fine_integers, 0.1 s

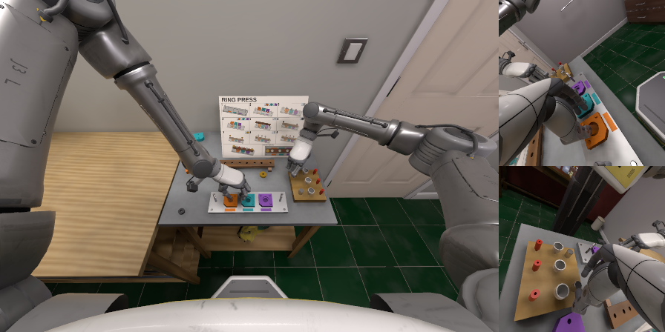R 567 -201 52, 0 0 -100, -82 57 0, 14, tips 16 29 122, 18 73 123, 7 47 80, -11 43 71. L 450 54 54, 1 2 -100, 1 100 2, 31, tips 15 -28 134, 26 -75 136, 7 -75 135, -11 -43 71. Base. Head 0 50. Camera 134 -2 606, 64 0 -77, 0 -100 0
56661,-20076,5247,14515,-27830,-1,1433,1614,2903,12221,1773,7254,12347,701,4658,8012,-1105,4340,7136,44993,5445,5419,94,31352,280,3141,1483,-2770,13388,2593,-7543,13576,695,-7520,13539,-1063,-4346,7128,0,0,0,-13,8689

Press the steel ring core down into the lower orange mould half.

56652,-20029,5264,14521,-27830,6,1448,1638,2901,12228,1770,7238,12347,700,4687,7976,-1105,4323,7074,44792,5497,6565,-10,31395,7,3602,1423,-2365,13379,2592,-7524,13576,692,-7498,13538,-1064,-4377,7106,-10,-2,1,-18,8688
